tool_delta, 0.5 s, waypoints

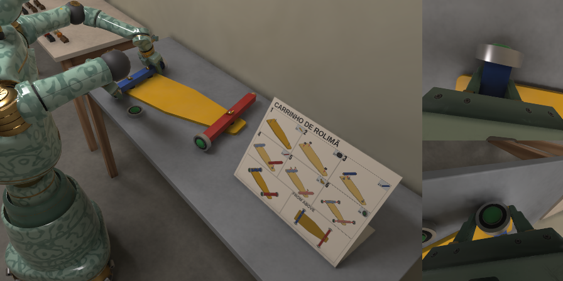R -418 806 1206, 7 83 56, -77 -31 56, 68. L -261 829 1419, 19 95 25, 80 0 -60, 37. Base. Camera 1648, 0 67 74, 100 -1 0

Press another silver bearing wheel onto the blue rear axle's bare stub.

R497498499500498500490 L497502501500499500490 B500500500
